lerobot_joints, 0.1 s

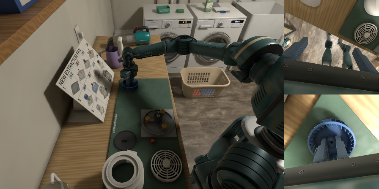R joints 66 63 -71 54 -97 81 40, 489 -564 27, 1 1 -100, -77 -64 -1, 20. L joints 115 41 -100 100 -70 94 -122, 449 172 261, 0 0 -100, 0 -100 0, 110. Torso joints 466. Base. Camera 605 225 709, -17 -69 -70, -97 25 -2
{"right_j1.pos": 66.0, "right_j2.pos": 62.6, "right_j3.pos": -71.1, "right_j4.pos": 54.2, "right_j5.pos": -96.8, "right_j6.pos": 81.0, "right_j7.pos": 40.2, "right_grip.pos": 19, "left_j1.pos": 115.1, "left_j2.pos": 40.7, "left_j3.pos": -99.6, "left_j4.pos": 99.9, "left_j5.pos": -70.2, "left_j6.pos": 93.7, "left_j7.pos": -121.6, "left_grip.pos": 100, "t1.pos": 466.0, "forward.pos": 0.0, "left.pos": 0.0, "turn_left.pos": 0.0}

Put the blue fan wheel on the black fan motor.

{"right_j1.pos": 66.6, "right_j2.pos": 64.1, "right_j3.pos": -70.9, "right_j4.pos": 57.9, "right_j5.pos": -96.9, "right_j6.pos": 82.3, "right_j7.pos": 42.4, "right_grip.pos": 10, "left_j1.pos": 115.1, "left_j2.pos": 40.8, "left_j3.pos": -99.5, "left_j4.pos": 100.1, "left_j5.pos": -70.2, "left_j6.pos": 93.7, "left_j7.pos": -121.6, "left_grip.pos": 100, "t1.pos": 466.0, "forward.pos": -0.1, "left.pos": 0.0, "turn_left.pos": 0.0}
